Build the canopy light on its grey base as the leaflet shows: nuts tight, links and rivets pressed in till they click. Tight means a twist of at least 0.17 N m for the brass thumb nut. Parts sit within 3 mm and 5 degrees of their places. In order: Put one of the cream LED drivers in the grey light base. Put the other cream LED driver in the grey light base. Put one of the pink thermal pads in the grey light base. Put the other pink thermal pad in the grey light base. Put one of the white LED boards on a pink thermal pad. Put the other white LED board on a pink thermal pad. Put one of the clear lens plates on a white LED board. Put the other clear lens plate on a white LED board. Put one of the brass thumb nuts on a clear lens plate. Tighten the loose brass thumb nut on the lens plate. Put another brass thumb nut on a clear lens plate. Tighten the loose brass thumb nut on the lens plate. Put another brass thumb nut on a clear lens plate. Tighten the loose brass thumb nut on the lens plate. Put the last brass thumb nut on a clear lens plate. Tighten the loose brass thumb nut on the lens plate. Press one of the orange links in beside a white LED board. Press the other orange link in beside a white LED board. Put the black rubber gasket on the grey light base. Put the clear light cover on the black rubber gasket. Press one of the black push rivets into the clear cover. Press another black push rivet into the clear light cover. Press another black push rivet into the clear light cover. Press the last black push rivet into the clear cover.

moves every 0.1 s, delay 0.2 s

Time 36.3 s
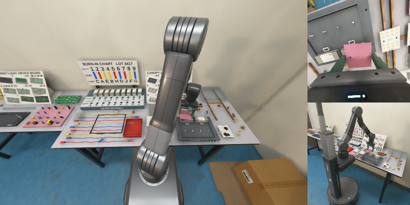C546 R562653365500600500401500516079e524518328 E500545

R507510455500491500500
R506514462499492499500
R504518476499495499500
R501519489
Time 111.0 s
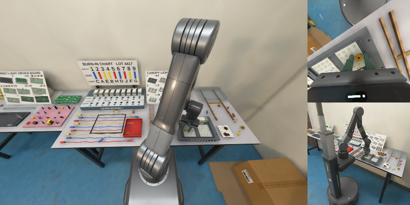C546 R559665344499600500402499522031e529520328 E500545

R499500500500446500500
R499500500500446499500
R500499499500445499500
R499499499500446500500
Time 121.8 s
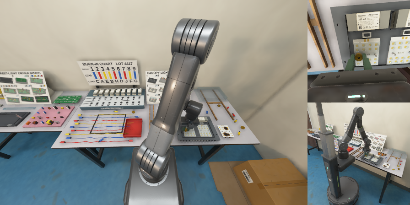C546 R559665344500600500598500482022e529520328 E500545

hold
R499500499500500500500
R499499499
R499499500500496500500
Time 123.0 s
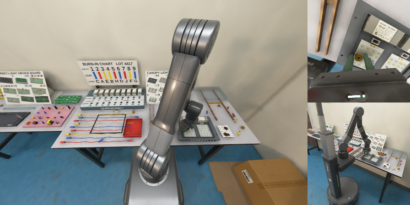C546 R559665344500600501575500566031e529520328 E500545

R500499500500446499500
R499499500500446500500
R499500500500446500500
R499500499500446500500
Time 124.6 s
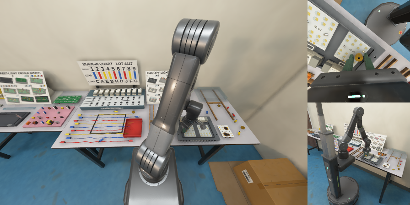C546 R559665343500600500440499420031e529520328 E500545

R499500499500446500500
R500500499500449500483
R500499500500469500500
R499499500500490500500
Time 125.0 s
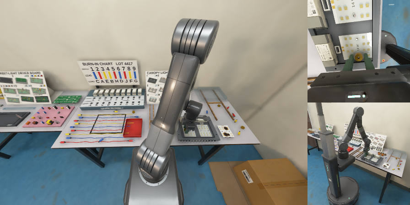C546 R559665343500600500519500402031e529520328 E500545

hold
hold
R499500500500500500491
hold
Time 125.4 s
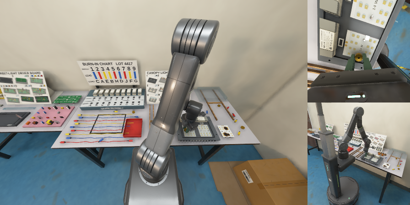C546 R559665344500600500536499407022e529520328 E500545

hold
R499500500500522500500
R499500500500544500500
R499500500500550500500
R499500500500551500500
R499500500500551500500
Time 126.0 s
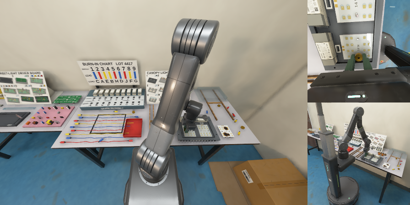C546 R559665344500600499485499401022e529520329 E500545

R499500500500550500500
R499500500500550500500
R499500500500551500500
R499500500500551500500
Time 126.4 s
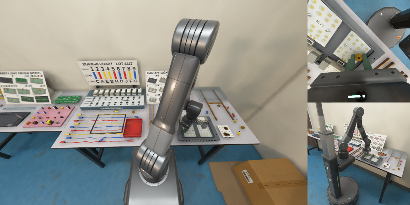C546 R559665344500600499420499440022e529520329 E500545

R499500500500551500500
R499500500500551500500
R499500500500550500500
R499500500500550500500
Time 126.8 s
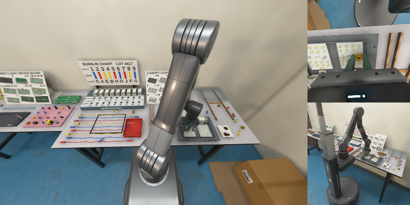C546 R559665344499600500401499515022e529520328 E500545

R499500500500551500500
R499500500500551500500
R499500500500551500500
R499500500500551500500
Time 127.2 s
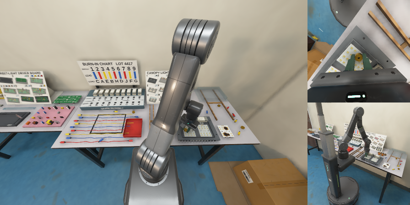C546 R559665344499600500440499580022e529520328 E500545

R499500500500551500500
R499500500500551500500
R499500500500552500500
R500500500500552500500
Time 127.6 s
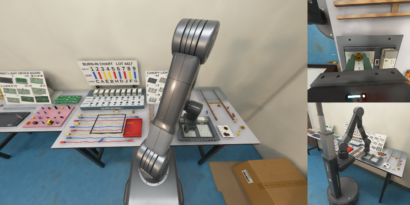C546 R559665344500600500513500599024e529520328 E500545

R500500500500548500500
R499499500501530500500
R499499500501511500500
hold
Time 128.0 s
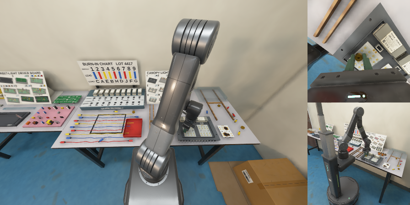C546 R559665344500600500569500572023e529520328 E500545

hold
R500499500500501500510
R500499500500501500509
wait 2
R499500499
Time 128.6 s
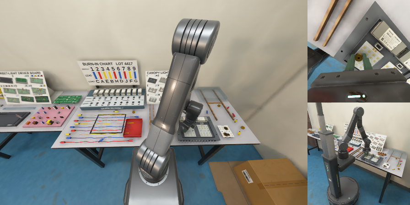C546 R559665344500600501571500571031e529520328 E500545

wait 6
R499500500
hold
hold
R501489500
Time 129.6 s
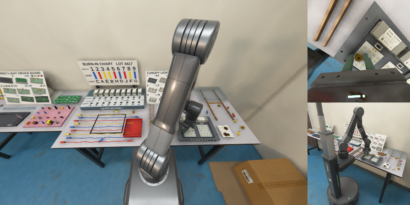C546 R559666344500600501571500570032e529520328 E500545

R505477500
R520473501
R538475503
R551482505
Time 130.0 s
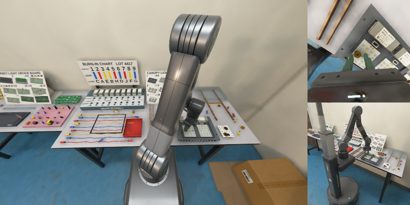C546 R563658344500600501571500570032e527517322 E500545

R556489505
R558495505
R558498505
R558499505
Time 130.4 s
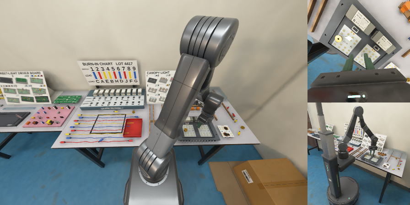C546 R590652347499600501571500570032e537520320 E500545

R557499505500500499503
R557500505
R557500505
R558499505
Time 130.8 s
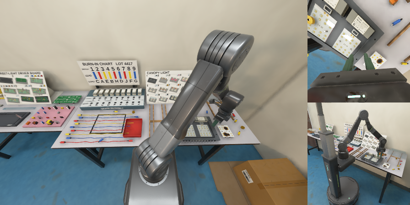C546 R613652349499600501571500570032e552528323 E500545

R558499505
R557499505500500499500
R556500505
R555501505
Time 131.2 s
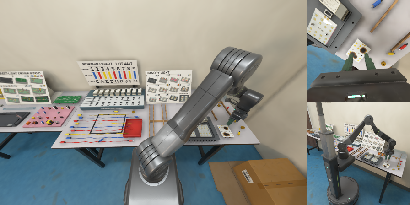C546 R639652351499600500571500570035e567540326 E500545

R554503505500500499500
R551507504
R546512504
R531515503
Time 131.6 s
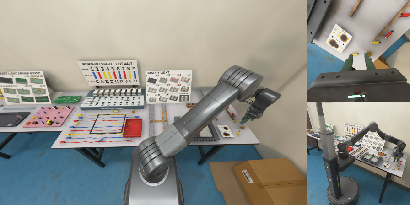C546 R666655354499600500571500570035e582559328 E500545

R515516501
R505509500
hold
hold
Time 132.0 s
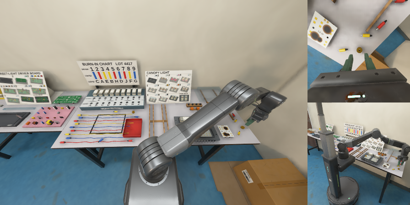C546 R673660354500600500571500570035e588571330 E500545

hold
hold
R500510500
R500521500
R500526501
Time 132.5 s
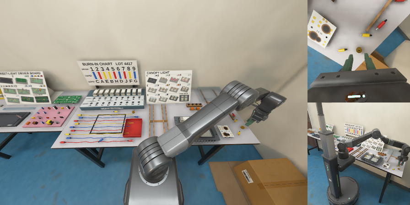C546 R673661354500600500571500570035e589572330 E500545

R499525500
R499522500
R499516499
R499507500
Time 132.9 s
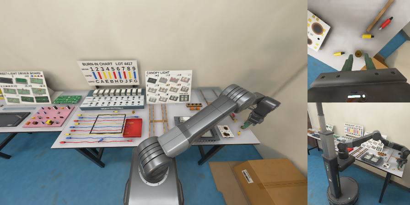C546 R673672354500600500571500570035e591578331 E500545

hold
R499499499
R499499499500500500480
hold
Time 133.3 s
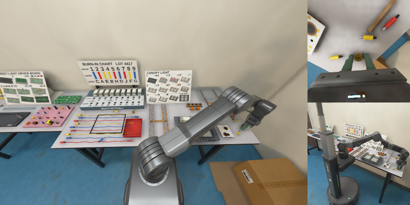C546 R673676355500600500571500570035e591579331 E500545

hold
hold
hold
hold
hold
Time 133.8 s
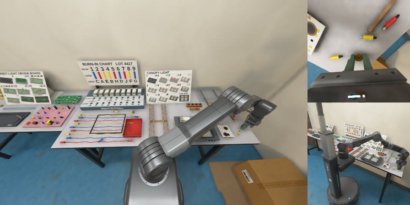C546 R673676355500600500571500570024e591579331 E500545

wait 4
R499498499
hold
hold
hold
R498487500500499500500
R497475499500497500500
R491467498500489500500
